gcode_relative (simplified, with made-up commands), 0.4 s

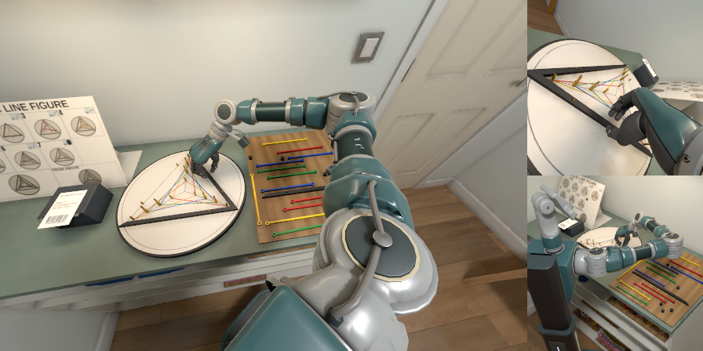R 527 -200 52, 12 7 -99, 10 99 8, 16, tips 15 31 124, 23 62 125, 6 62 125, -9 40 60, -21 38 55. Base. Head -45 51. Camera 107 -58 528, 44 -44 -78, -71 -71 0

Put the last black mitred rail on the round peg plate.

G91 G1 X-42.8 Y-32.0 Z7.5 A0.0 B0.9 C8.8 S16.7
M100 (middle) 0.0 1.7 0.1
M100 (ring) -0.6 0.7 3.5
M100 (little) -0.5 1.1 3.4
